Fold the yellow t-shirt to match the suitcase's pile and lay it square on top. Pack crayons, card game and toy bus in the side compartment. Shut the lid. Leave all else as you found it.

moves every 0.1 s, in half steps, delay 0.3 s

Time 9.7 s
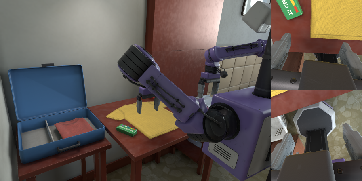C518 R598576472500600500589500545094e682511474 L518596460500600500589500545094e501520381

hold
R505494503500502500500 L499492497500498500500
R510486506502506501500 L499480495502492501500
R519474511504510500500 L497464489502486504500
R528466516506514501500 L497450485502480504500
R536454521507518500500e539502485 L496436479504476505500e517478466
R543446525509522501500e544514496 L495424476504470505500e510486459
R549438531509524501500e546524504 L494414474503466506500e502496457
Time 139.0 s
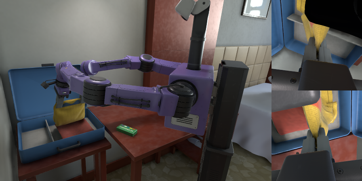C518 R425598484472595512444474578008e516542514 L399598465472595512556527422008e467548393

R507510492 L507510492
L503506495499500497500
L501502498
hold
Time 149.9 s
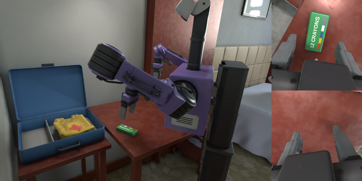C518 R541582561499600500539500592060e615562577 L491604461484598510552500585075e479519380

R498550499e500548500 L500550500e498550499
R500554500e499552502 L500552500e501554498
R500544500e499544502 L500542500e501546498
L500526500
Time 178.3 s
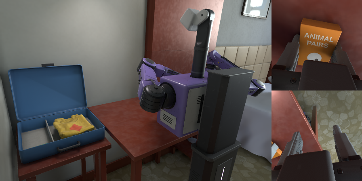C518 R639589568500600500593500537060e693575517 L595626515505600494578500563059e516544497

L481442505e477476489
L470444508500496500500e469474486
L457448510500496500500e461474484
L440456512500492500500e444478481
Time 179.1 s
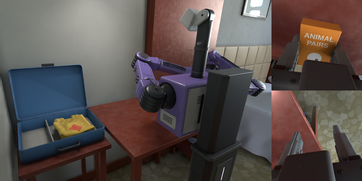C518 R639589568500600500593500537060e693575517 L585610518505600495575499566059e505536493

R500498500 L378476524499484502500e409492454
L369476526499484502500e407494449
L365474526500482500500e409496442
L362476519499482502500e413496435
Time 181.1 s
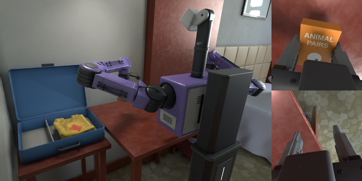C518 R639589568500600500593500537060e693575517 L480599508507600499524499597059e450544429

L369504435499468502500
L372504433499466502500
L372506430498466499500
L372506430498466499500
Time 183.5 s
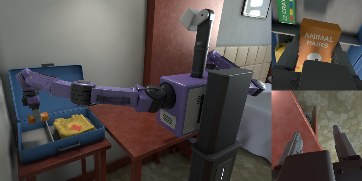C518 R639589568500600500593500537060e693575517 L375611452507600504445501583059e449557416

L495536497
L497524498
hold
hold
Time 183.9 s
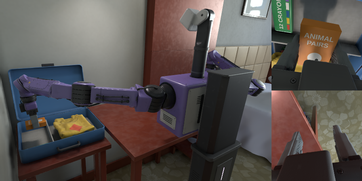C518 R639589568500600500593500537060e693575517 L373618451506600504444501583059e448559418

hold
hold
L500512496
L500528493
L498548487
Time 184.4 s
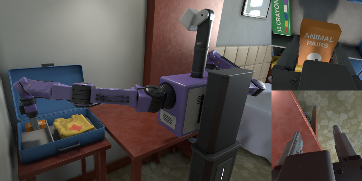C518 R639589568500600500593500537060e693575517 L373619451506600504444500583059e448559419

L499560486
L498568487
L498570492
L499562495
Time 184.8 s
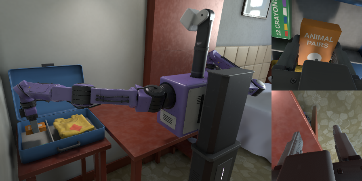C518 R639589568500600500593500537060e693575517 L373625449506600503444501583059e448561419

L499552497
L501540498
L501530498
L500522500
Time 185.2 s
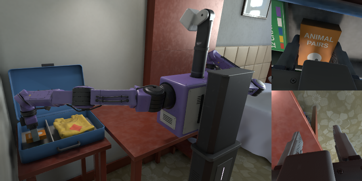C518 R639589568500600500593500537060e693575517 L373636448506600504444501583059e447565420

L500518500
L500512500
hold
hold
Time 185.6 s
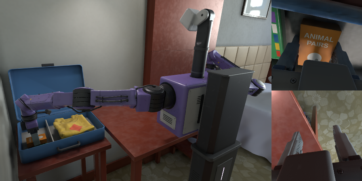C518 R639589568500600500593500537060e693575517 L373640448506600504444500583059e447566422

hold
L500500500500500500515
L500498500
L499496502
L500490500
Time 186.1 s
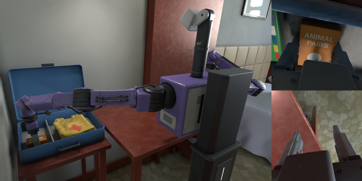C518 R639589568500600500593500537060e693575517 L373641448506600504444500583059e447567422

L502476501
L502456501
L502428501
L503404502
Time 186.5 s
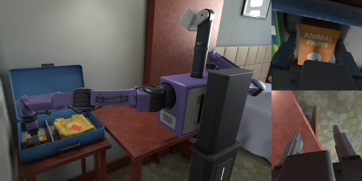C518 R639589568500600500593500537060e693575517 L373640448506600504444500583074e447566421

L513392505499504502500e505470459
L523390511499506502500e509474452
L539394520498512503500e513484443
R500500500500502500500 L551400527497516505500
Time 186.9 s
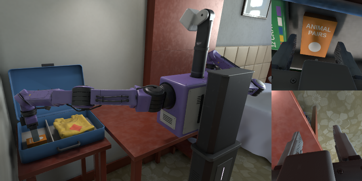C518 R639589568500600500593500537060e693575517 L373629448506600504444500583074e448561417

L563406534496520507500
R500500500 L567410536496520507500
L562424533494518506500
L549442526495514504500
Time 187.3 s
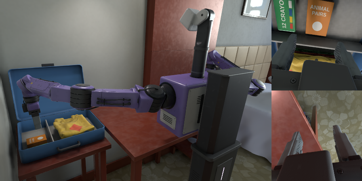C518 R639589568500600500593500537060e693575517 L379613452504600503449500586074e450559407

L530464515
hold
hold
L502500501500502500500
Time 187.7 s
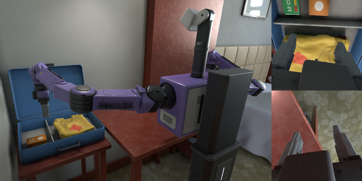C518 R639589568500600500593500536060e693575517 L388601457500600500458500591074e452559403

L502500501
hold
hold
L509498508500504500494
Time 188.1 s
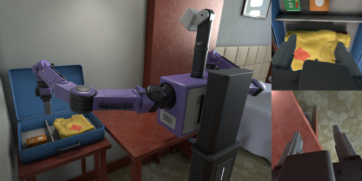C518 R639589568500600500593500536060e693575517 L389599457500600500459500591074e452559403

L519496518499508502500
L531494527500512504500
L538494534499516506496
L544492539499518506500
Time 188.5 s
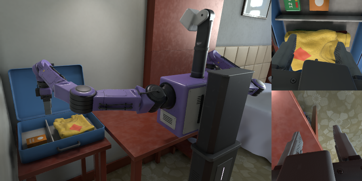C518 R639589568500600500593500536060e693575517 L390599458500600500460500592068e452559403

L550492545498520508500
L554492550498524508500
L560490556499526509500
L566488561498528511500
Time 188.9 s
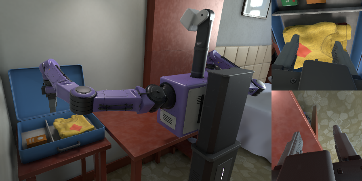C518 R639589567500600500593500536060e693575517 L396598463496600499468499595064e452560402

L570488566498530511500
L575488569498534511500
L581490572498536511500
L584490574501540510500
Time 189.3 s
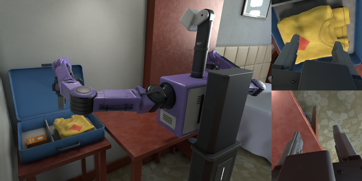C518 R639589568500600500593500536060e693575517 L405597472490600499482499598064e452559402

L588492576501542510500
L586494575504544509500
L587496574505546507500
L585498572503546506500
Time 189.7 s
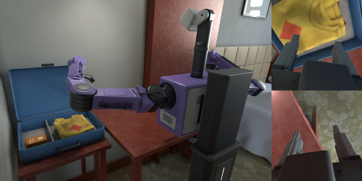C518 R639589568500600500593500536060e693575517 L418595484484599501502499600064e451556405

L584498570504548505500e494486531
L584500570504548505500e493486535
L584500570504548505500e493488535
L584500570506548506500
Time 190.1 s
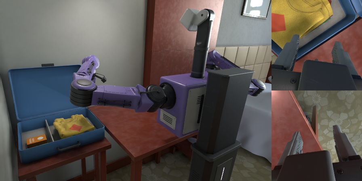C518 R639589568500600500593500536060e693575517 L431594495480598507526498596064e450553410

L584500570506546506500
L584500570506546506500
L585500568504546505500
L584500567504548505500
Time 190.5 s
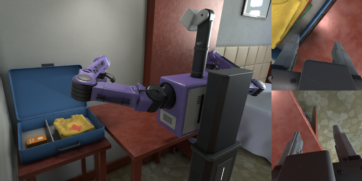C518 R639589568500600500593500536060e693575517 L445594507480597514551498586064e450550416

L585500568504548505500e501486558
L585500568506548506500
L586500571506548506500
L586500571505548503500
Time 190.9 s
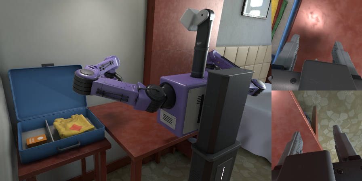C518 R639589568500600500593500536060e693575517 L458594518482596521571498570064e450546425

L587502574505548503500e509494572
L588502576505548503500
L590506580505548503500
L592508584503548502500
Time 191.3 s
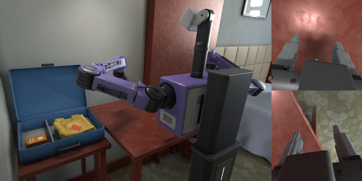C518 R639589568500600500593500536060e693575517 L472594529485595528587499549064e451544436

L594510589504548500500e528508595
L596510593504546500500e533514598
L597514596504548500500e540520599
L599514597503548499500e547522602
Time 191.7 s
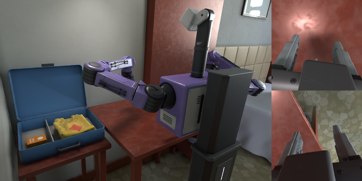C518 R639589568500600500593500536060e693575517 L486595542492594532597500524064e454544450

L599514597503548499500e554524598
L599514597503548499500e561528598
L599516597504546498500e568532595
L595516592504546498500e572534588
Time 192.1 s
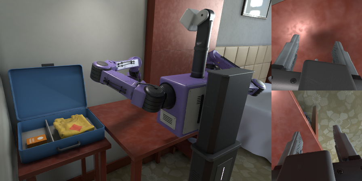C518 R639589568500600500593500536060e693575517 L502597557501594534600500498064e461547467

L589514589504542498500e577534582
L584512583504540500500e581532575
L578512577504538500500e584530567
L572510572504534500500e584528558
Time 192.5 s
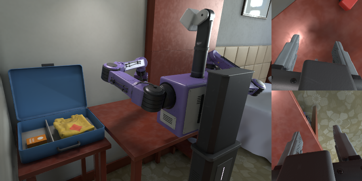C518 R639589568500600500593500536060e693575517 L517600572511594533596499473064e472552481

L564512565503532499500e585528552
L558508559503528499500
L552508553503526499500
L546508548503522499500
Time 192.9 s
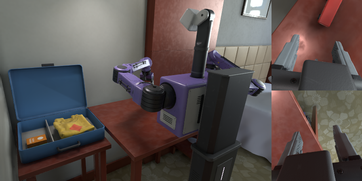C518 R639589568500600500593500536060e693575517 L530602584518593532588499453064e486556492

L540506542503520499500
L533506535502516501500
L525504528502514501500
L517504519
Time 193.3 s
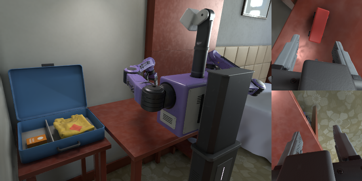C518 R639589568500600500593500536060e693574517 L539603592523593529580499441064e500559498

L508502509
hold
hold
hold
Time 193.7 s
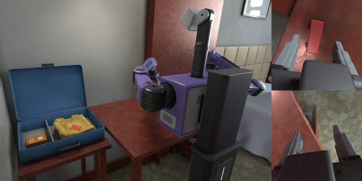C518 R639589568500600500593500536060e693574517 L543604597525593528576499435064e510560500

hold
L500510500
L500524500
L500542500
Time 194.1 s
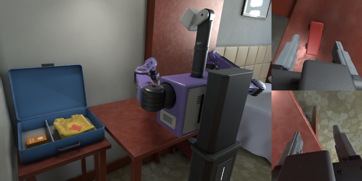C518 R639589568500600500593500536060e693574517 L543604597525593528576500435064e510560500

L497554501
L499562502
L499566502
L500566500
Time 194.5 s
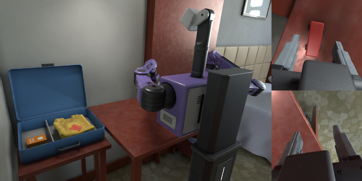C518 R639589568500600500593500536060e693575517 L543609597525593528576500435064e510562500

L500564500
L500556500e504536498
L500544500e502528497
L500528500
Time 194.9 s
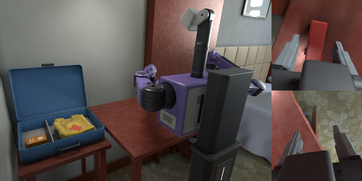C518 R639589568500600500593500536060e693574517 L543620597525593528576500435064e510567500

hold
hold
hold
hold
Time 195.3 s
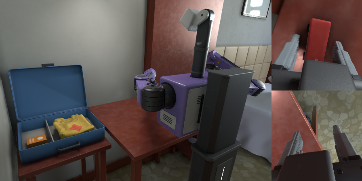C518 R639589568500600500593500536060e693575517 L543626597525593528576500435064e511570500

L498500499500500500494
hold
L498500499500500500494
L500500500
L500500500500500500494
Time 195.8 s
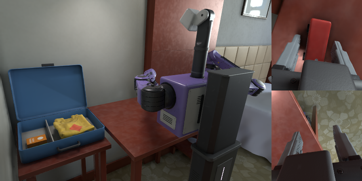C518 R639589568500600500593500536060e693575517 L543626597525593528576500435058e511570500

hold
L500500500500500500494
hold
L500500500500500500494
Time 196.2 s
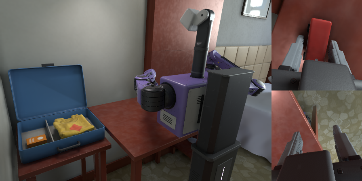C518 R639589568500600500593500536060e693575517 L543626597525593528576500435049e511570500

hold
L500500500500500500494
hold
hold
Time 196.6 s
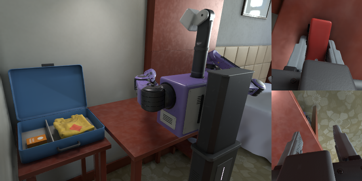C518 R639589568500600500593500536060e693575517 L543626597525593528576500435038e511570500

hold
L498488499
L499478497
L498466496
L499460495
L495456493500498500500
L493454492
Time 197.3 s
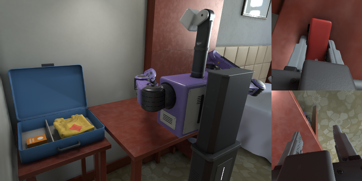C518 R639589568500600500593500536060e693575517 L543624597524593528576500435038e510569500

L492452491500496500500
L491452488500494500500
L487452483500492500500
L482454480500490500500e454478487
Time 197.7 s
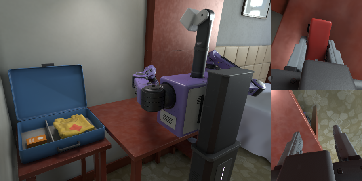C518 R639589568500600500593500536060e693575517 L542617596524593529576500436038e506565499

L476458474500486500500e446480485
L470464469498482499500
L462470462500478500500
L457474454498474499500
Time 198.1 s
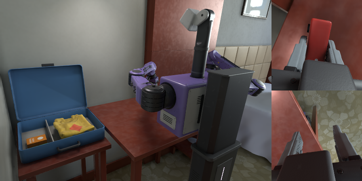C518 R639589568500600500593500536060e693575517 L540610594523593530579500439038e499561498

L451480449500470500500
L447482444498466499500e426472457
L442484441498464499500e428474453
L439484437498462499500
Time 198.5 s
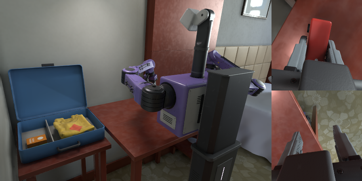C518 R639589568500600500593500536060e693575517 L534605588519593533586500449038e488557493

L436484435498460499500
L435484432498458499500
L433484431498458499500e443466439
L432484430498458499500e447468437
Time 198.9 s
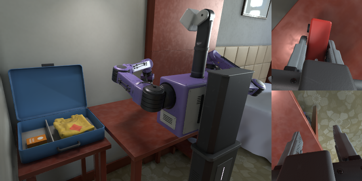C518 R639589568500600500593500536060e693575517 L525602579512593536595500467038e476552484

L432484430497458501500e451472437
L432484430499456502500e457470435
L432484430499456502500
L431486428500456500500
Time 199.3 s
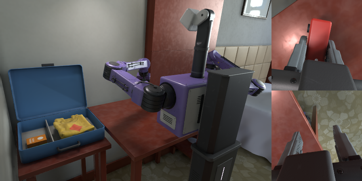C518 R639589568500600500593500536060e693575517 L515600568504593538599499490038e467547474

L430484429498456499500
L430486429498458499500e469478434
L429486431498458499500e473484436
L429488431497458501500e474486434
